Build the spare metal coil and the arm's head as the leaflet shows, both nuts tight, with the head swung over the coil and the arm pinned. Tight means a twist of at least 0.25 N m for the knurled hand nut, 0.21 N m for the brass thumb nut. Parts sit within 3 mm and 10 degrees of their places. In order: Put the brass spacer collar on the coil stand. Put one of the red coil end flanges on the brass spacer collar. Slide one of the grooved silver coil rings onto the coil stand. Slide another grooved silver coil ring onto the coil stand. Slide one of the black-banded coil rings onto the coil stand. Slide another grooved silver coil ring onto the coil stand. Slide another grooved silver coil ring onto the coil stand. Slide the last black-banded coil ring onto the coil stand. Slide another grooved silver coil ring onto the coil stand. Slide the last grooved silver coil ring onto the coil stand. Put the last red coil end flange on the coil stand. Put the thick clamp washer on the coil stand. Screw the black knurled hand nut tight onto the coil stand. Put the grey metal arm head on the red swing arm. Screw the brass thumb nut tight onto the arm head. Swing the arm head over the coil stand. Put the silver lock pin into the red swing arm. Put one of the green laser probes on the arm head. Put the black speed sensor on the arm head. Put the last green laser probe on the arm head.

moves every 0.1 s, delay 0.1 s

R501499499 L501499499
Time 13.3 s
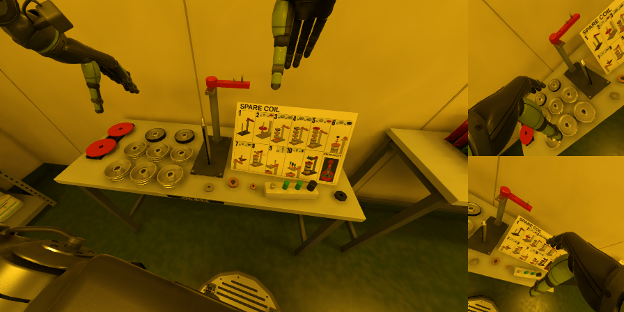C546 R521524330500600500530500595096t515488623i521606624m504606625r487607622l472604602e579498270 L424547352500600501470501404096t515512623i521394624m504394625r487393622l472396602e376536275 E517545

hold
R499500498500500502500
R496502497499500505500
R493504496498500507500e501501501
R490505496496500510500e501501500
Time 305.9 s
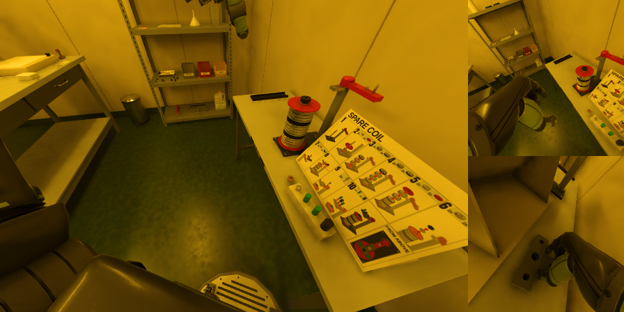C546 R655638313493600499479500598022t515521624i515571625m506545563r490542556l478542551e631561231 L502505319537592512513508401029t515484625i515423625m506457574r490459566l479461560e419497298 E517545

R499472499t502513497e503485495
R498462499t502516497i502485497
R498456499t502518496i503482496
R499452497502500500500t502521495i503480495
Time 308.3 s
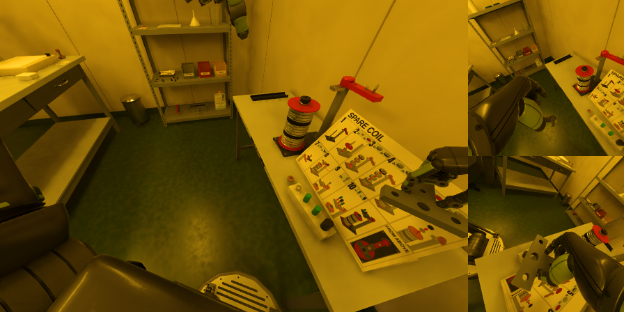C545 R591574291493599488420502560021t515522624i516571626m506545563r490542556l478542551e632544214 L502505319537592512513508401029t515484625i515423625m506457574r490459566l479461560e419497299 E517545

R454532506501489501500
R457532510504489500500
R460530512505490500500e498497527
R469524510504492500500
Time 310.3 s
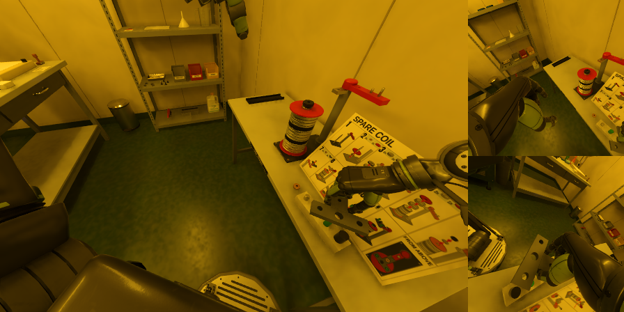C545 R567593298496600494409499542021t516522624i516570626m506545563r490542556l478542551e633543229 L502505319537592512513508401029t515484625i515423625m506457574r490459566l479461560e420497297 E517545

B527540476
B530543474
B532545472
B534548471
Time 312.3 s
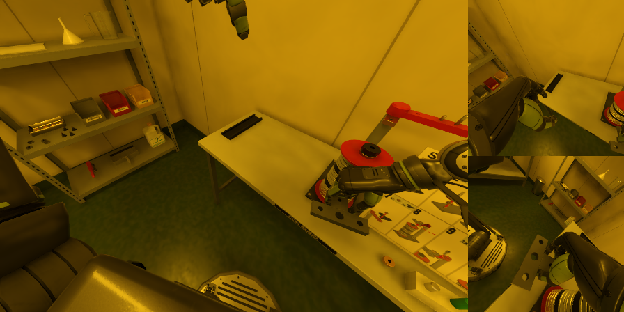C546 R568593298496600494409499542021t515522624i516571626m506545563r490542556l478542551e632543229 L502505319537592512513508401029t515484625i515423625m506457574r490459566l479461560e420497298 E517545

B536552468
B534549470
B533546472
B531544473
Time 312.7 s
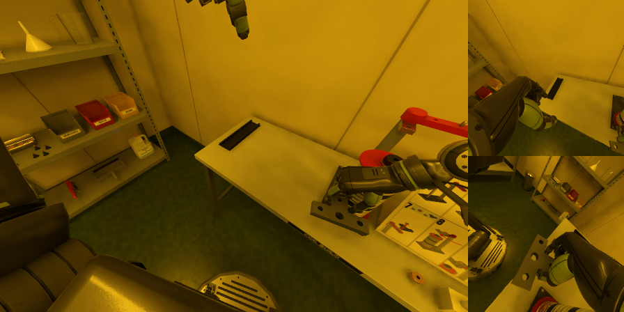C546 R568593298496600494409499542021t515522624i516571626m506545563r490542556l478542551e632543229 L502505319537592512513508401029t515484625i515423625m506457574r490459566l479461560e420497298 E517545

B529542475
B526538477
B524535479
B521531481
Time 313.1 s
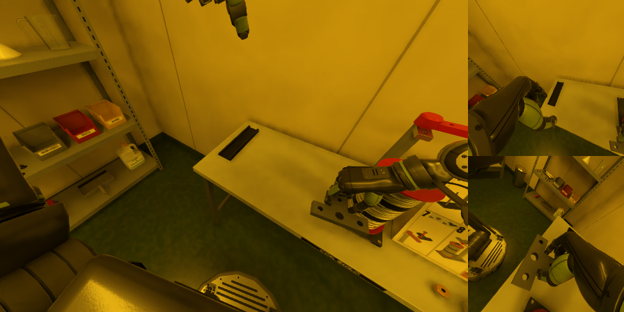C546 R568593298496600494409499542021t515522624i516571626m506545563r490542556l478542551e633543228 L502505319537592512513508401029t515484625i515423625m506457574r490459566l479461560e421497296 E517545

B519528483
B516524486
B514520488
B511516490
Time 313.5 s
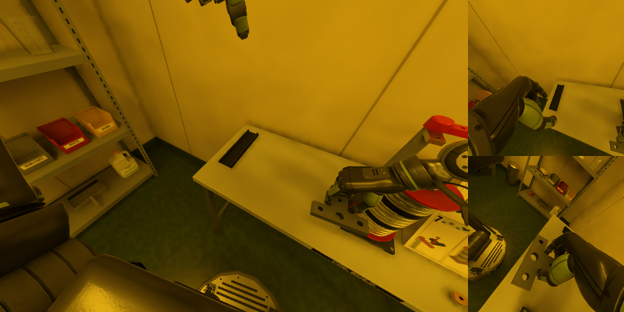C546 R568593298496600494409499542021t515522624i516571626m506545563r490542556l478542551e632543229 L502505319537592512513508401029t515484625i515423625m506457574r490459566l479461560e420497298 E517545

B508512493
B505508495
B503504498
hold
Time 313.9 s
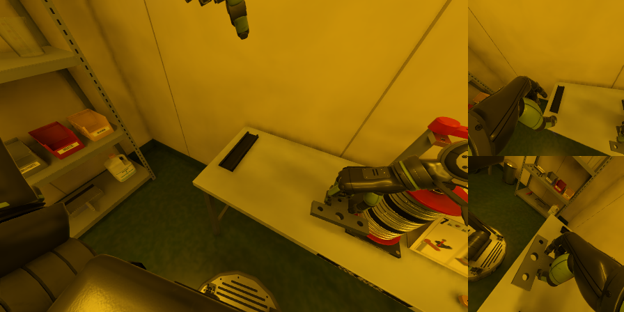C546 R568593298496600494409499542021t515522624i516571626m506545563r490542556l478542551e632543229 L502505319537592512513508401029t515484625i515423625m506457574r490459566l479461560e420497298 E517545

hold
hold
hold
hold
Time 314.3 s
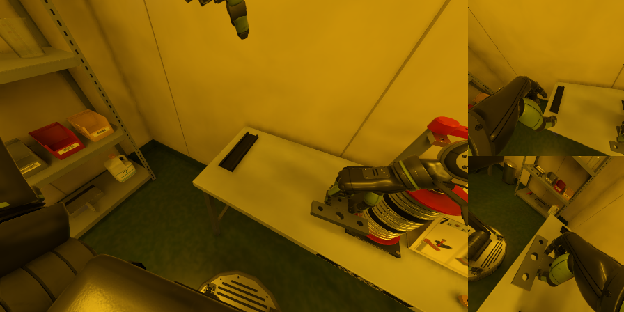C545 R568593298496600494409499542021t515522624i516571626m506545563r490542556l478542551e631543229 L502505319537592512513508401029t515484625i515423625m506457574r490459566l479461560e419497299 E517545

R496496511500497500500
R493495525500494500500
R492493537500492500500
R492491545500490500500
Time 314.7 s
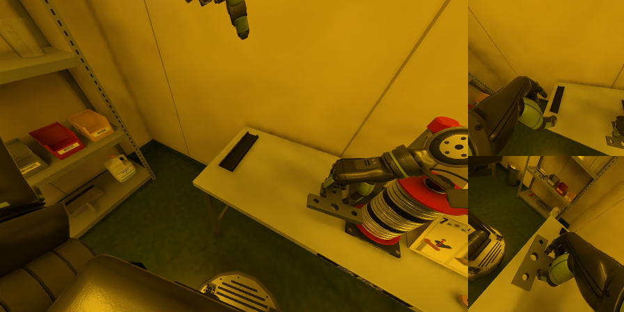C545 R566592308496600494406499535021t515522624i516571626m506545563r490542556l478542551e629542241 L502505319537592512513508401029t515484625i515423625m506457574r490459566l479461560e419497299 E517545

R492492549500489500500e479495551
R492494549501489500500e475496550
R491500548501490499500e471502549
R491507546501490499500t504525493e467509549
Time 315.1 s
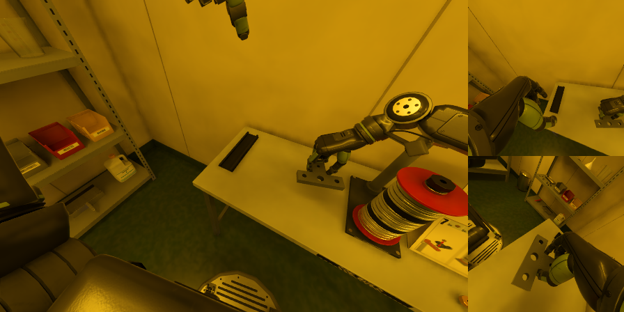C546 R563591329497600493402499519021t515522624i516571626m506545563r490542556l478542551e618541263 L502506319537592512513508401029t515484625i515423625m506457574r490459566l479461560e419497298 E517545

R490518542501489500500e465513544
R488527536501489500500
R487536527501489500500
R487541518501489500500
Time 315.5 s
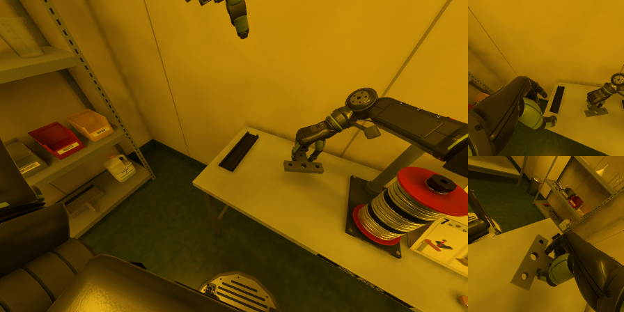C546 R557603345498600493400498502021t516522624i516570626m506545563r490542556l478542551e603549280 L502505319537592512513508401029t515484625i515423625m506457574r490459566l479461560e420497298 E517545

R487545511501489499500
R487546506501489499500e469524519
R488544502500490500500
R489540500500491500500
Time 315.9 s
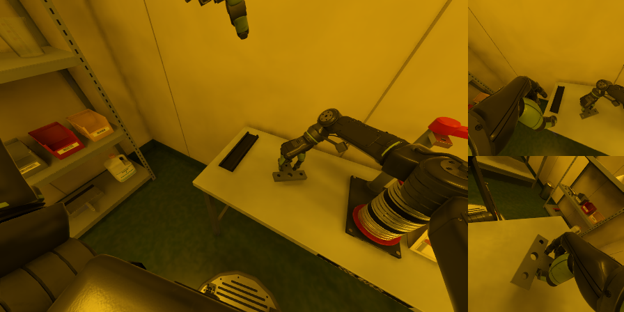C546 R552623349499600492401498485021t517522624i516570626m506545563r490542556l478542551e589561288 L502505318537592512513508401029t515484625i515423625m506457574r490459566l479461560e420497298 E517545

R491531499501493499500
R494520499501495499500t501525493
R498508499
hold
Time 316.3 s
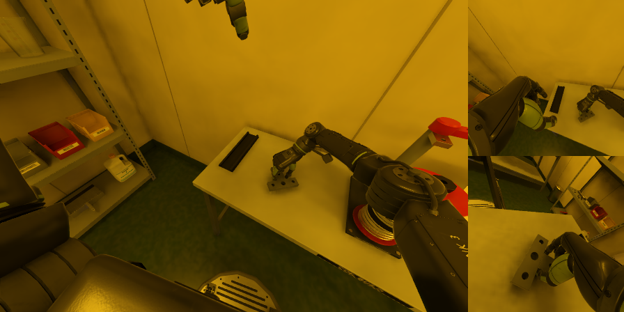C546 R549634349500600493403498477021t516522624i516571626m506545563r490542556l478542551e582568291 L502506319537592512513508401029t515484625i515423625m506457574r490459566l479461560e420497298 E517545

R500498499
hold
hold
R500500499
R500502499
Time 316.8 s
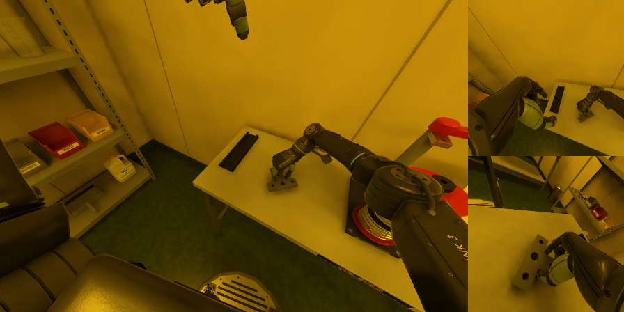C546 R549634349500600493403499478021t516522624i516571626m506545563r490542556l478542551e582568291 L502505319537592512513508401029t515484625i515423625m506457574r490459566l479461560e420497298 E517545

R500504498
R501504498
R501503499
R500503499
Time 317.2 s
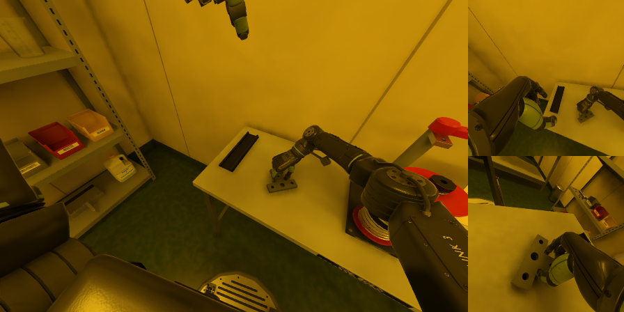C546 R549637349500600493403499478021t516522624i516571626m506545563r490542556l478542551e580570291 L502506319537592512513508401029t515484625i515423625m506457574r490459566l479461560e420497298 E517545

R500503499
R500503499
R500504499
R500498499
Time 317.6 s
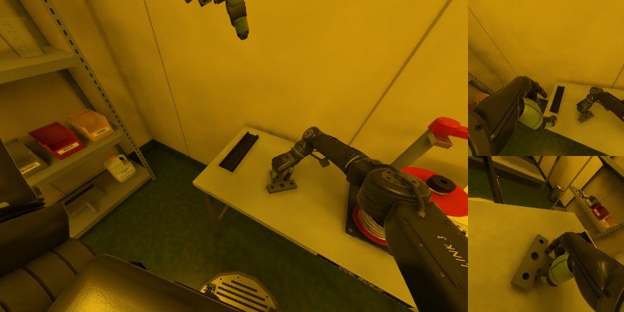C546 R549638350500600493403499478021t516522624i516570625m506545563r490542556l478542551e579571291 L502505319537592512513508401029t515484625i515423625m506457574r490459566l479461560e420497298 E517545

hold
hold
hold
R500498498
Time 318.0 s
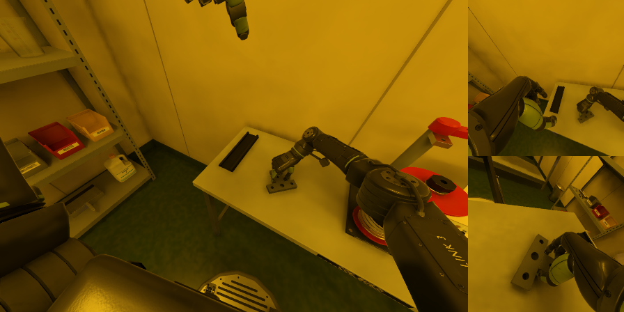C546 R549638349500600493403499478021t516522624i516570625m506545563r490542556l478542551e579571291 L502506319537592512513508401029t515484625i515423625m506457574r490459566l479461560e420497298 E517545

hold
R500499498t501518496i501482495
Rt500505499i500495499
Rt500499500i500501500
R500498499t501497500i501503500
Rt501495500i501505500m500500501
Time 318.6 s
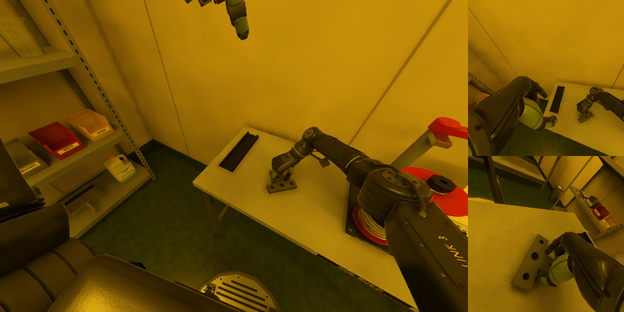C546 R549638349500600493403499478025t515519624i515573626m506545563r490542556l478542551e580571291 L502505319537592512513508401029t515484625i515423625m506457574r490459566l479461560e420497298 E517545

R500499499t500494500i500507500m500499505r500498503l500499501
Ri500505500m500499506r500498506l501498505
Rt499498500i499502500m500500506r500499505l500498504
Rt500501500m500500506r500500503l501498506
